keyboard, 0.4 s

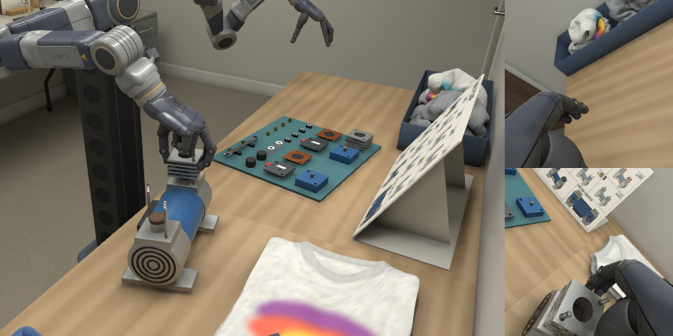R -107 467 864, -1 100 2, 99 1 -15, 53, tips 15 13 124, 23 80 125, 6 80 125, -10 43 56, -22 42 51. L 217 450 1700, 0 100 0, -99 0 14, 96, tips 15 12 123, 21 -106 124, 4 -106 125, -13 -107 122, -28 -104 102. Base. Camera 1425, 2 49 87, 100 -5 0

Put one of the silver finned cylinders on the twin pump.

R> f14 x24 thumb 0 -11 2 index 1 5 1 middle 0 5 2
